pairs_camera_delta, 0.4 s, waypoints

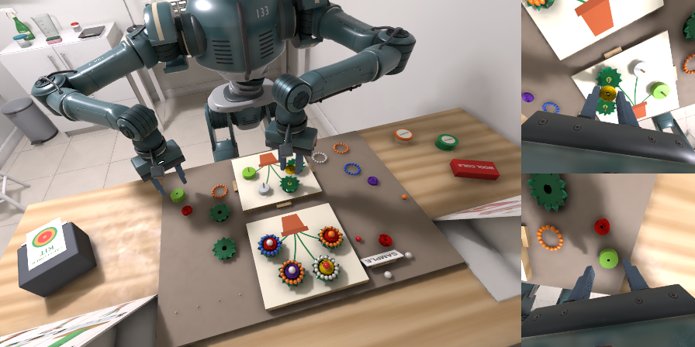R -242 31 678, 9 67 74, -79 50 -36, 52. L 78 -17 635, 9 67 73, -91 -25 34, 30. Base. Camera 568, -9 -67 -74

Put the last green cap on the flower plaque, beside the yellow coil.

R: position x=-1 y=+1 z=+1 rotation rx=-0.1 ry=-0.1 rz=+0.0 | L: position x=+0 y=+0 z=+0 grip=-8 | base forward=+0 left=+0 turn_left=+0.0
